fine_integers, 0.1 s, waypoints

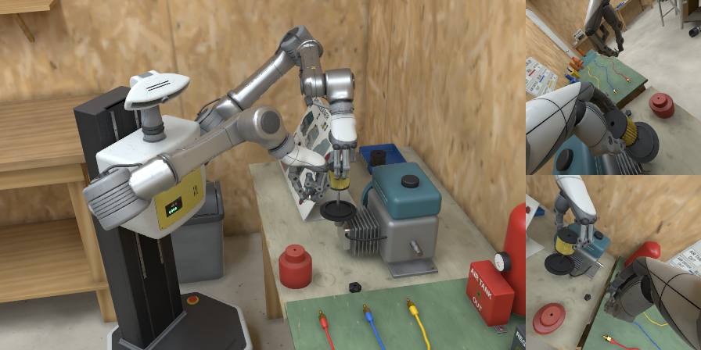R 603 -65 328, 0 0 -100, 78 63 0, 7, tips 16 36 134, 26 59 135, 6 60 135, -11 46 60. L 582 145 287, 0 0 -100, -57 82 0, 50, tips 13 -15 134, 26 -81 136, 7 -82 135, -11 -47 60. Base. Camera 1143 -1070 1045, -48 72 -50, 85 53 -5
60273,-6471,32758,13601,28317,-45,716,1623,3619,13372,2590,5907,13501,622,6004,13524,-1075,4642,5991,58180,14499,28657,9333,-29990,-48,5033,1273,-1487,13393,2605,-8115,13577,655,-8165,13533,-1094,-4677,6037,0,0,0

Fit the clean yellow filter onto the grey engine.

60247,-6489,32792,13686,28195,-32,0,1217,4723,13132,2483,5322,13256,622,5404,13224,-1072,4623,6014,58187,14456,27066,9277,-30015,-42,3537,1273,-3387,13093,2474,-7098,13357,611,-7139,13238,-1092,-4683,6038,6,17,3
